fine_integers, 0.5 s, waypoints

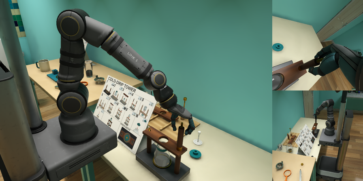R 325 -297 256, -1 1 -100, 46 -89 -1, 31, tips 13 17 105, 17 61 105, 4 61 105. Base. Camera -191 -627 708, 60 67 -44, 74 -67 -1
32487,-29677,25593,-30420,-7348,77,3089,1309,1732,10487,1743,6084,10519,364,6078,10508,0,0,0

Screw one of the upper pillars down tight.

32413,-29803,25535,-28352,-12974,-295,3086,1290,1722,10486,1740,6104,10522,366,6085,10504,8,2,-1
